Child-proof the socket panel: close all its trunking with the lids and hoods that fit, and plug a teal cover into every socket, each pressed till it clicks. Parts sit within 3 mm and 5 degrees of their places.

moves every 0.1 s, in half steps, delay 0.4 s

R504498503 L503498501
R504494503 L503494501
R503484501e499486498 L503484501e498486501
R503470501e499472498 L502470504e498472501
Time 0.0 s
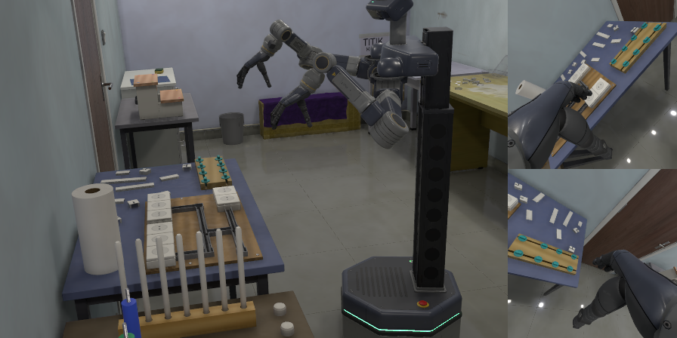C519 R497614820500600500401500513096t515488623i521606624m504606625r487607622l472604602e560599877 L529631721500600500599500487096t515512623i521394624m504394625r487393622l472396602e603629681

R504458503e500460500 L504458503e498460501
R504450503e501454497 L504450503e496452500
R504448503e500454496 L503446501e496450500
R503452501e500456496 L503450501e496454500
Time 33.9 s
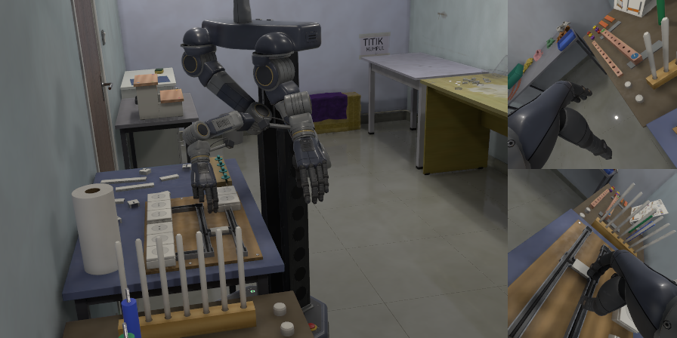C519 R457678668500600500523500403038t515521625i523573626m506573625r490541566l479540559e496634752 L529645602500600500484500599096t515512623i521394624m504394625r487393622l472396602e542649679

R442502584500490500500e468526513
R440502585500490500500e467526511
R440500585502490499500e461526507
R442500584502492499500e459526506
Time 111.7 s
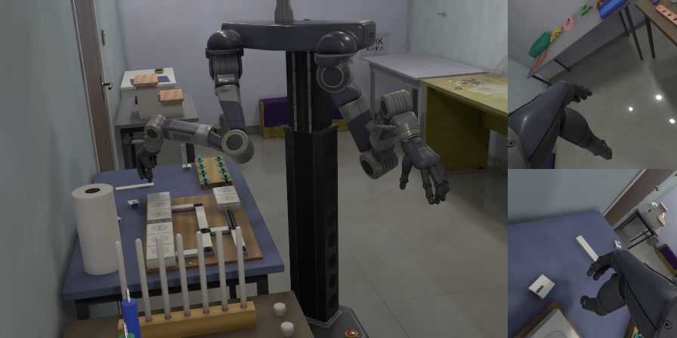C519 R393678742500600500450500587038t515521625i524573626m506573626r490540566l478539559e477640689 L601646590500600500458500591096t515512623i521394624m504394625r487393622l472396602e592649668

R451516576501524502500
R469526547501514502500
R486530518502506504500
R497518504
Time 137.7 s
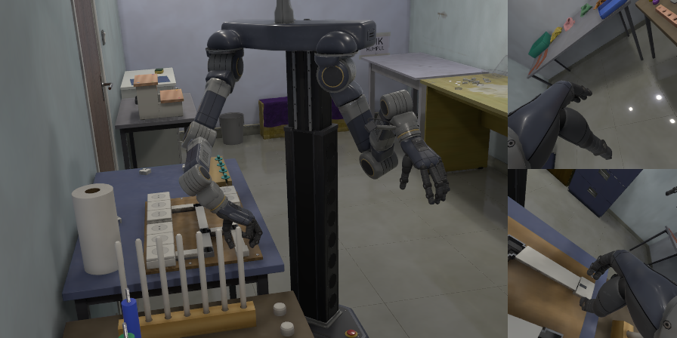C519 R485687614500600500599500515042t515518625i524575626m506575625r490540564l478539558e453629682 L601646590500600500458500591096t515512623i521394624m504394625r487393622l472396602e592649668

R468496497
R466500498
R475504498
R487514500
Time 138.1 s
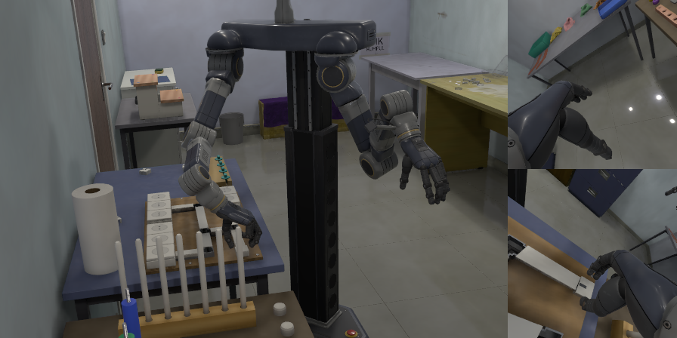C519 R483687614500600500599500515042t515519625i524575626m506575625r490540566l479539560e453628682 L601646590500600500458500591096t515512623i521394624m504394625r487393622l472396602e592649668

R496522502
R499526503
R497534504i499500500
R495538504i499501500
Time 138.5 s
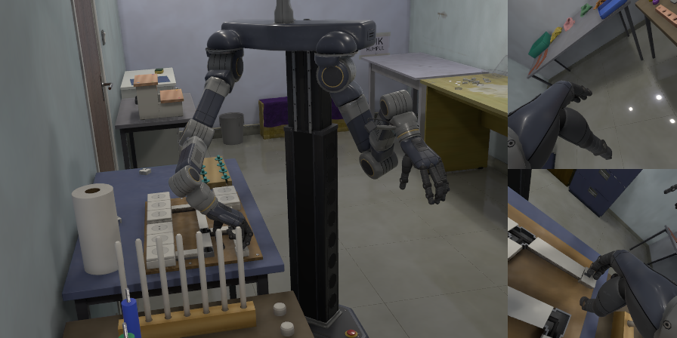C519 R478688613501600500599499515042t515519625i524575626m506575625r490540566l479539560e452626680 L601646590500600500458500591096t515512623i521394624m504394625r487393622l472396602e592649668

R495540503
R495540503i499502501m500503502
Rm500504502
R495538503i499503502m500505503
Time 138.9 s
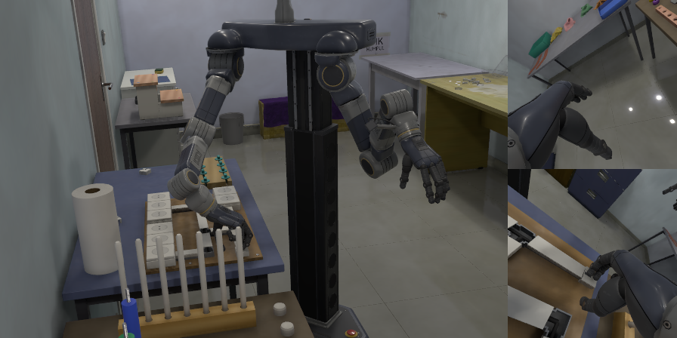C519 R478689613503600500599497515040t515519625i524574624m506573624r490540566l479539560e453624679 L601645590500600500458501591096t515512623i521394624m504394625r487393622l472396602e591649668

hold
R495536503t500499500i498505503m500507503
R495526503m500508503
R497512504i498506502m500508503
R499502503m500507502
R501488502
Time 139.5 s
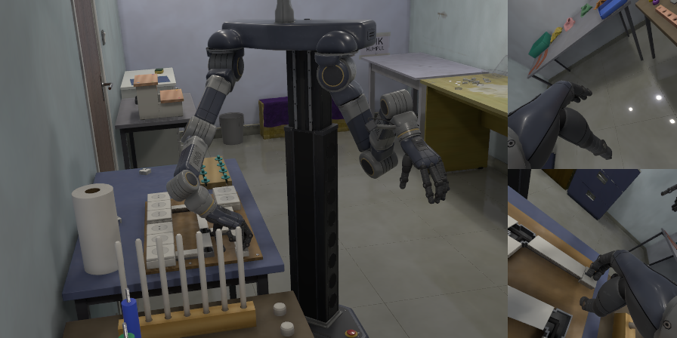C519 R478689613504600500599496516039t515519625i524574624m506573624r490540566l479539560e453624678 L601645590500600500458501591096t515512623i521394624m504394625r487393622l472396602e591649668

R502470504m500505501
R497456508499502503500i501498499m500499499e478502510
R472454526499510503500i501497499m500496499
R447460542500520500500i501497499m500495499
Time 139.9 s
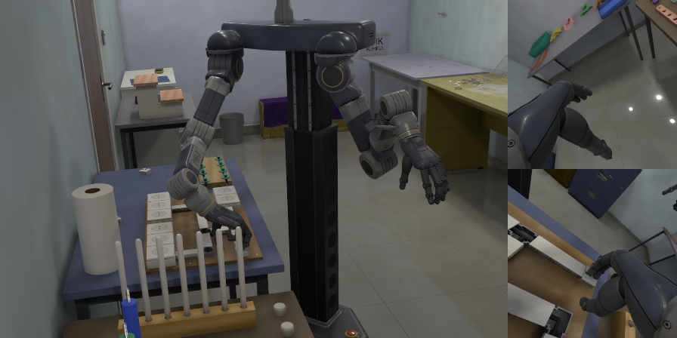C519 R477688613502600500599498515045t515518625i523578626m506578626r490540566l479539560e452626680 L600646589500600500458500591096t515512623i521394624m504394625r487393622l472396602e592649668

R430476557500528500500m500497499
R421488563500530500500
R418496565500532500500
R419498562500532500500
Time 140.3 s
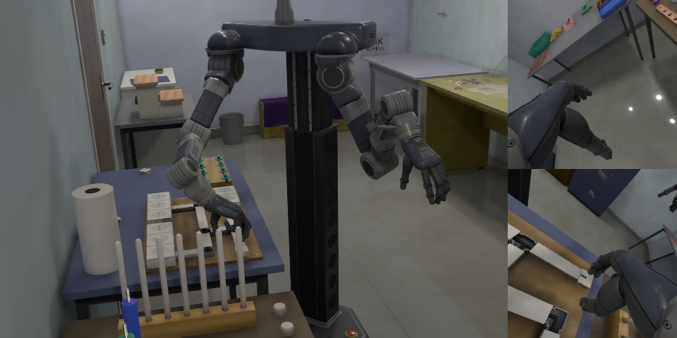C519 R475681615500600500599500512046t515518624i523577626m506579626r490540566l479539560e447628684 L601646590500600500458500591096t515512623i521394624m504394625r487393622l472396602e592650668

R420500564502530499500
R418500565502530499500
R418500565501532502500
R419500562501532502500
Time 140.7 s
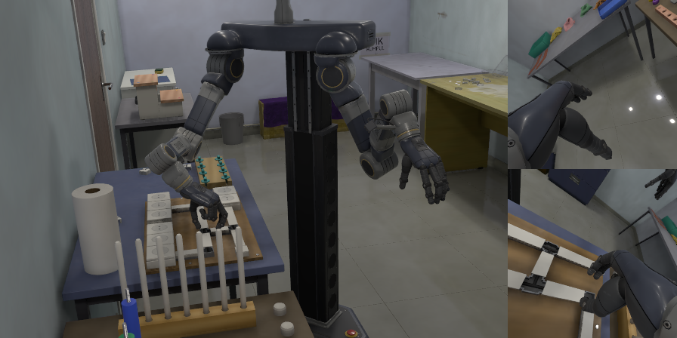C519 R459677628500600499599500489044t515518625i523576625m506576625r490540566l479539560e440638702 L600645590500600500458500591096t515512623i521394624m504394625r487393622l472396602e592649668

R419500562500532500500e500512551
R420500564500532500500
R420500564503530501500
R420500564503530501500
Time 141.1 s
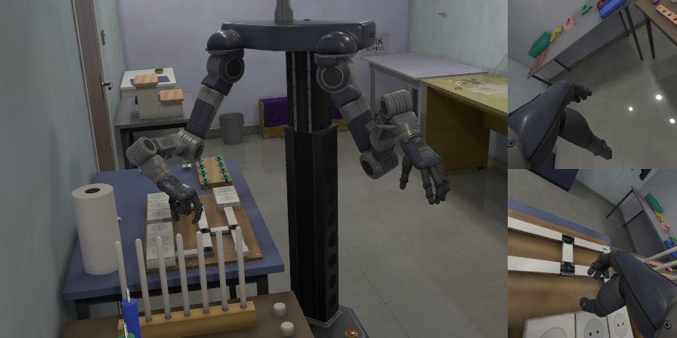C519 R441677642500600499594500466044t515518625i523576625m506576625r490540566l479539560e440645716 L601646590500600500458500591096t515512623i521394624m504394625r487393622l472396602e592649668

R419500562500532500500
R419500562500532500500
R420500564500530500500
R420500564501530502500
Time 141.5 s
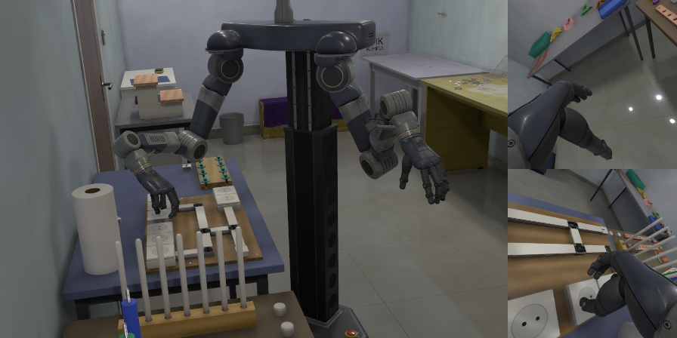C519 R421677657500600500581500442044t515518625i523576625m506576625r490540566l479539560e441648729 L601645590500600500458500591096t515512623i521394624m504394625r487393622l472396602e592649668

R419498562501532502500
R419498562500532500500
R420500564500532500500
R421502563501532502500
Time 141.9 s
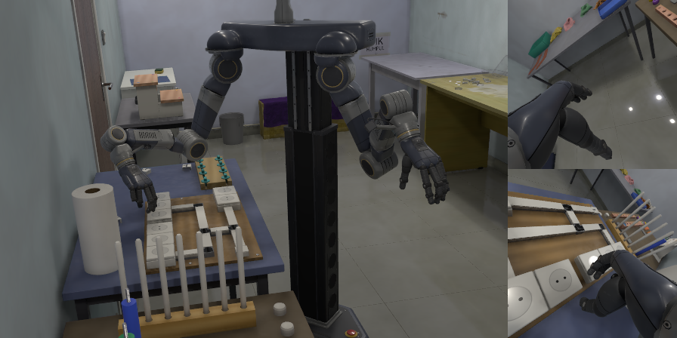C519 R403678671500600500565500424044t515518625i523576625m506576625r490540566l479539560e440648734 L601645590500600500458500591096t515512623i521394624m504394625r487393622l472396602e592649668

R425508557501528502500
R435516550500524500500
R460524532500516500500
R484526514501506502500
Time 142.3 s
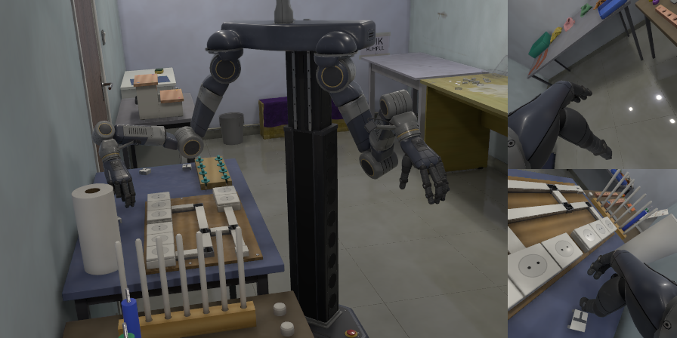C519 R387678683500600500547499412044t515518625i523576625m506576625r490540566l479539560e437646737 L600645590500600500458500591096t515512623i521394624m504394625r487393622l472396602e592649668

R500518504501502502500
L503500501
hold
hold
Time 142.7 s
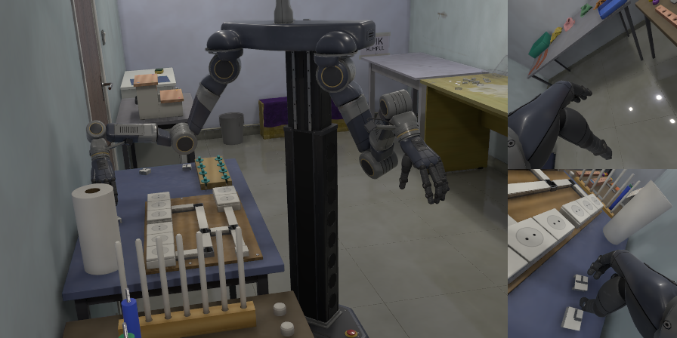C519 R373682694501600500530500405044t515518625i523576625m506576625r490540566l479539560e433644739 L600645590500600500458500591096t515512623i521394624m504394625r487393622l472396602e592649668

hold
hold
R502498499
hold
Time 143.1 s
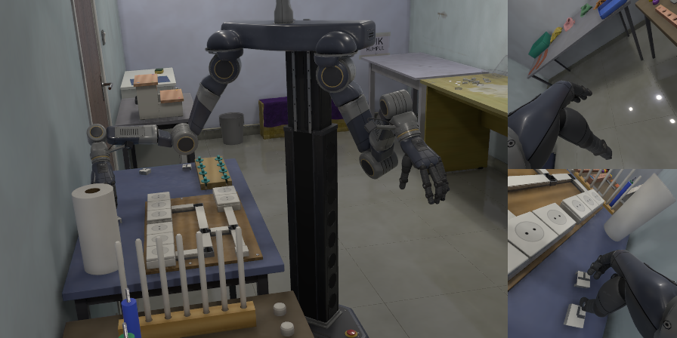C519 R374684694500600500530500404044t515518625i523576625m506576625r490540566l479539560e434644739 L601645590500600500458500591096t515512623i521394624m504394625r487393622l472396602e592649668

R502498499
hold
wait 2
R507506486e501500502
R512512470
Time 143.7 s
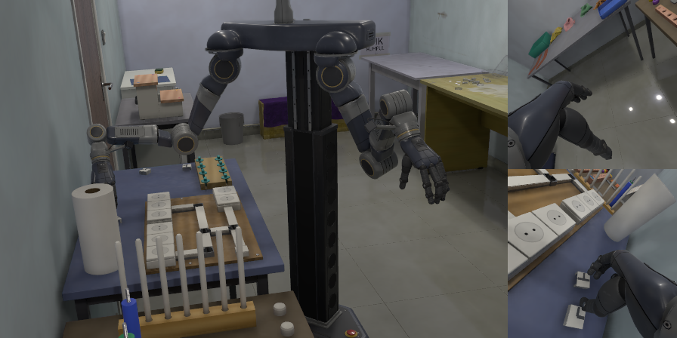C519 R374683694500600500530500405044t515518625i523576625m506576625r490540566l479539560e434644739 L600645590500600500458500591096t515512623i521394624m504394625r487393622l472396602e592649668

R515516457
R517520450
R516524455
R513526467
R508522485
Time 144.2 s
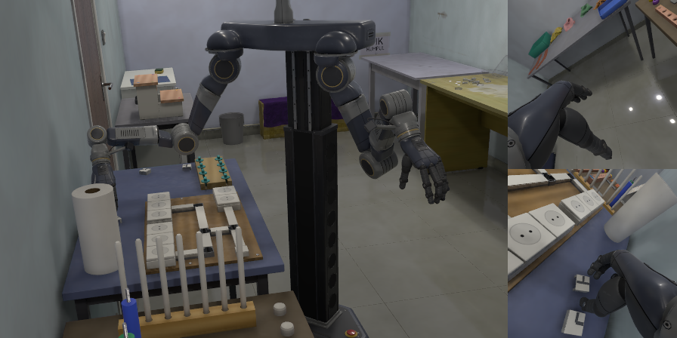C519 R375685691500600500530500404044t515518625i523576625m506576625r490540566l479539560e434644739 L600645590500600500458500591096t515512623i521394624m504394625r487393622l472396602e592649668

R505516496
R506508499
R513504499
R516504497
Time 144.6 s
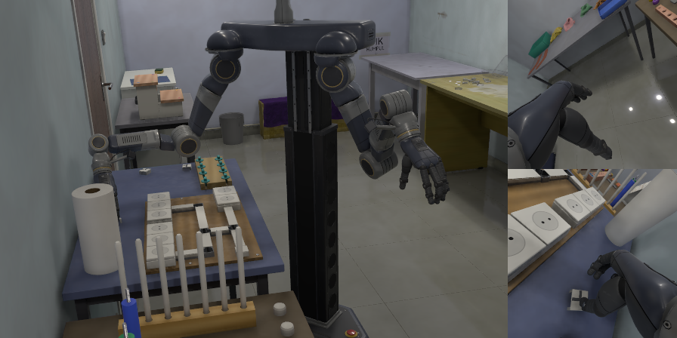C519 R378691680500600500530500405044t515518625i523576625m506576625r490540566l479539560e435645735 L601646590500600500458500591096t515512623i521394624m504394625r487393622l472396602e592649668

R517502494
R512494497
R505484502499498498500
R499474512498492501500
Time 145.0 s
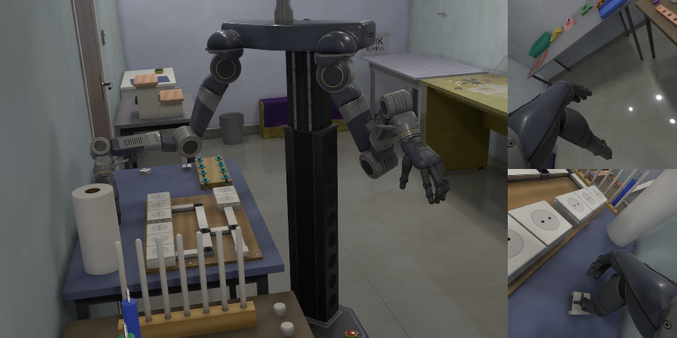C519 R380692680499600500530500404044t515517624i523576625m506576625r490540566l479539560e437646735 L601645590500600500458500591096t515512623i521394624m504394625r487393622l472396602e592649668

R493470519498486501500
R492476521500480500500
R495488522500472500500
R496492520500468500500
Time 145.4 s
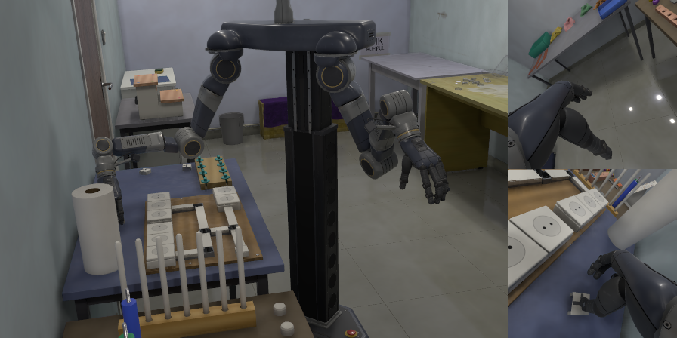C519 R381690679500600500530500405044t515518624i523576625m506576625r490540566l479539560e438647735 L600646590500600500458500591096t515512623i521394624m504394625r487393622l472396602e592649668

R495492518499470498500
R496494515500476500500
R499496512500484500500
R501498506500492500500
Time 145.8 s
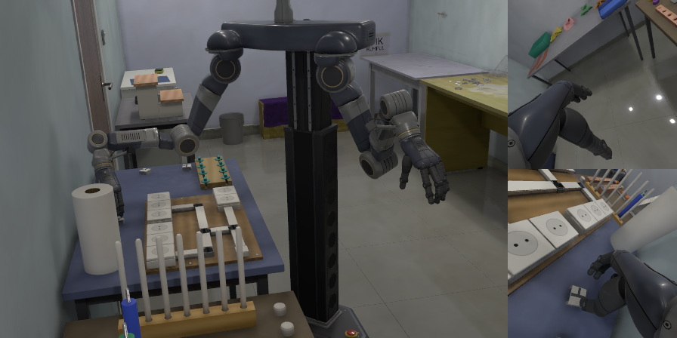C519 R380686683499600500544500410044t515518624i523576625m506576625r490540566l479539560e433644736 L601645590500600500458500591096t515512623i521394624m504394625r487393622l472396602e592649668

hold
hold
R500512500499500498500
R498528501498500496500
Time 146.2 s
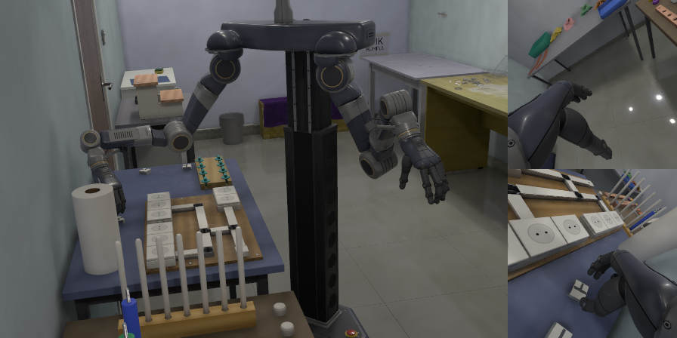C519 R379685686500600500560500420044t515518624i523576625m506576625r490540566l479539560e428640736 L600645590500600500458500591096t515512623i521394624m504394625r487393622l472396602e592649668

R498534501
R499534503
R501526502
R503516501
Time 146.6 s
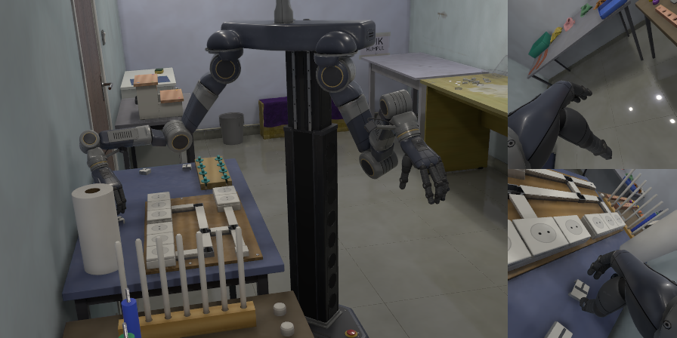C519 R379687686501600499561499421044t515518624i523576625m506576625r490540566l479539560e428640735 L601645590500600500458500591096t515512623i521394624m504394625r487393622l472396602e592649668

hold
hold
hold
Rt500505500i500495500m500495500
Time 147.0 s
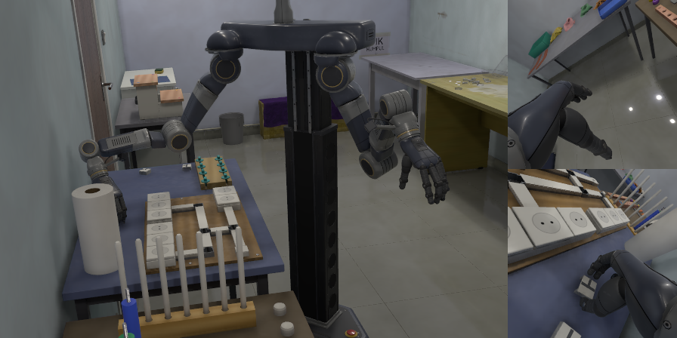C519 R379693686502600499561498421044t515518624i523576625m506576625r490540566l479539560e428640735 L600645590500600500458500591096t515512623i521394624m504394625r487393622l472396602e592649668

hold
Ri500495500m500495500
Rt500504500i500495500m500495500
Rt500501500i500499500m500499500
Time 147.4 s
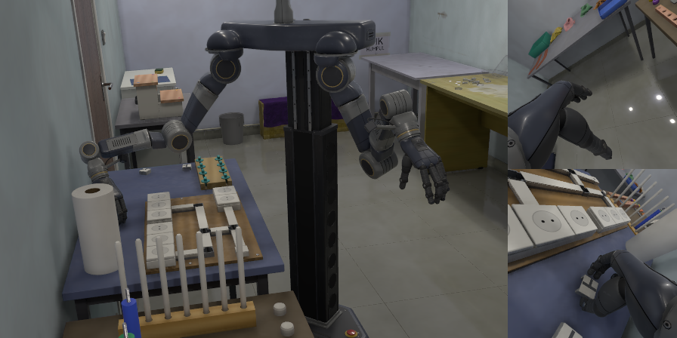C519 R379694686501600499561498421043t515518624i523576625m506576625r490540566l479539560e428640735 L600645590500600500458500591096t515512623i521394624m504394625r487393622l472396602e592649668

Rt500506499i500499500m500499500r500501499l500500498
Rt501507498m500499499r500500497
Rt501508498i500496499m500496499l500500497
Rr500500497
Rt500506499r500500497l501500498
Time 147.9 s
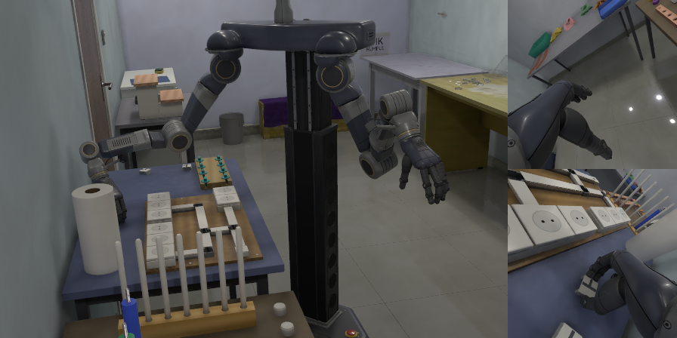C519 R379694686501600499561498421034t515522625i524571625m506571625r490540566l479539559e428640735 L600645590500600500458500591096t515512623i521394624m504394625r487393622l472396602e592649668

Rr500500497l501501498
R501488502l500501498
R501470502
R508448498497498499500r500501498l500501498
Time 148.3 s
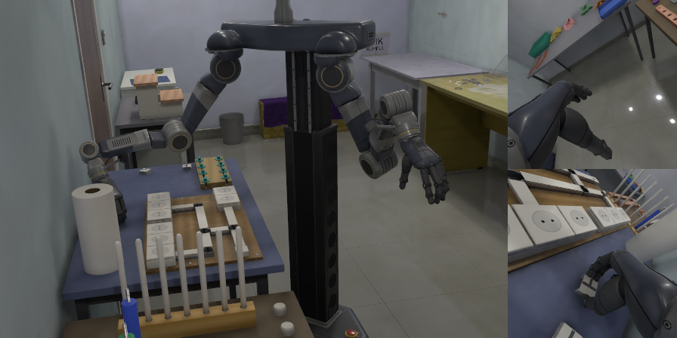C519 R379694686501600499561498421032t515523624i524570625m506570625r490540562l479539557e428640735 L600645590500600500458500591096t515512623i521394624m504394625r487393622l472396602e592649668

R521428493497492499500
R541430483500484500500
R565452470503474501500r499501499
R583476461502468499500e518514492
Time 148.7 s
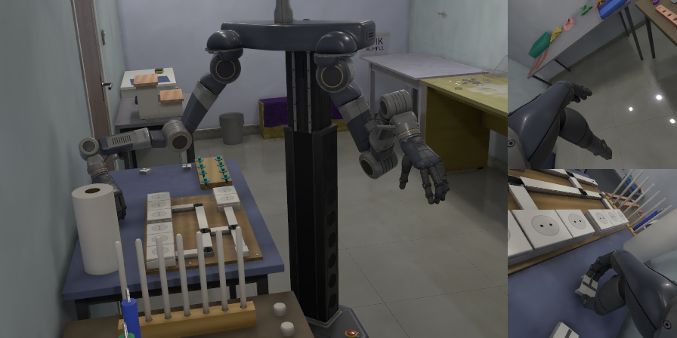C519 R379690686501600499561498421032t515523624i524570625m506570625r490540560l479540554e428640735 L600645590500600500458500591096t515512623i521394624m504394625r487393622l472396602e592649668

R587490459500464500500
R587498459500464500500
R587500459500466500500
R587500459500466500500
